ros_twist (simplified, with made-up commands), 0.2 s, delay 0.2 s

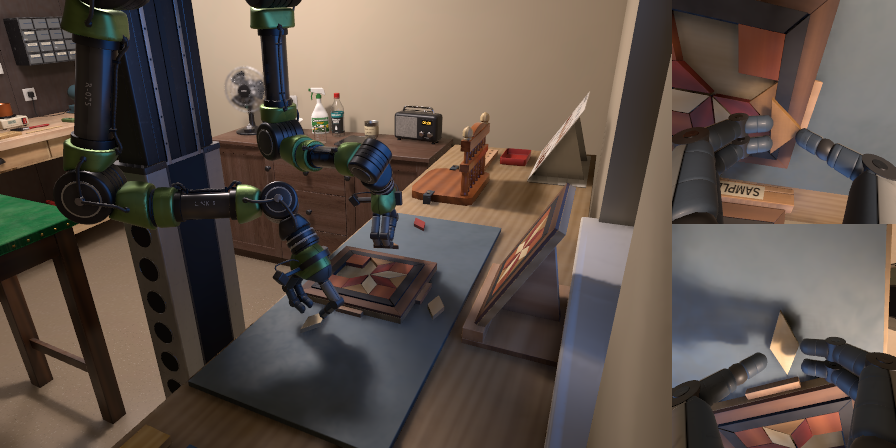R 342 -116 36, 0 0 -100, -98 22 0, 32, tips 0 -25 129, 12 24 131, -12 24 131. L 386 168 72, 9 -1 -100, -9 100 -2, 21, tips 0 20 129, 12 -19 130, -12 -18 130. Base. Camera 785 -806 581, -45 80 -39, 88 47 -5

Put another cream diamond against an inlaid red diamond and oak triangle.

right_twist: {linear: {x: 0.000, y: 0.000, z: 0.000}, angular: {x: 0.00, y: 0.00, z: 0.00}}
right_gripper: {position: 0.032}
right_thumb: {thumb_x: 0.000, thumb_y: 0.000, thumb_z: 0.000}
right_index: {index_x: 0.000, index_y: 0.000, index_z: 0.000}
right_middle: {middle_x: 0.000, middle_y: 0.000, middle_z: 0.000}
left_twist: {linear: {x: -0.036, y: -0.081, z: -0.005}, angular: {x: 0.01, y: 0.06, z: -1.35}}
left_gripper: {position: 0.006}
left_thumb: {thumb_x: 0.000, thumb_y: 0.000, thumb_z: 0.000}
left_index: {index_x: 0.000, index_y: 0.000, index_z: 0.000}
left_middle: {middle_x: 0.000, middle_y: 0.000, middle_z: 0.000}
cmd_vel: {linear: {x: 0.000, y: 0.000}, angular: {z: 0.00}}
